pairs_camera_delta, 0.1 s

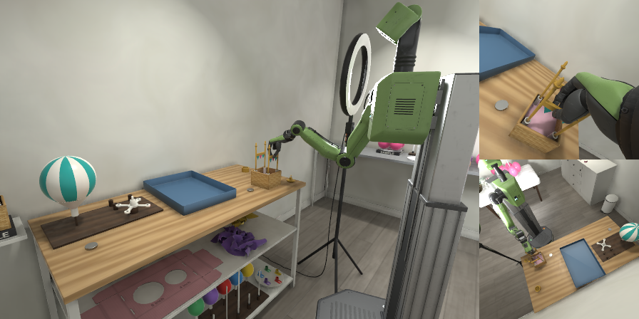R 189 -22 1425, -17 92 36, -72 -36 59, 3, tips 16 37 124, 24 55 125, 6 55 125, -10 43 56. Base. Camera 521, 1 -97 -25

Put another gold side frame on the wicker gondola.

position x=+0 y=+1 z=+1 rotation rx=-0.1 ry=+0.0 rz=+0.0 grip=-3 thumb thumb_x=-1 thumb_y=+0 thumb_z=+0 index index_x=+0 index_y=-1 index_z=+0 middle middle_x=+0 middle_y=-1 middle_z=+0 ring ring_x=+0 ring_y=+0 ring_z=+0 | base forward=+0 left=+0 turn_left=+0.0
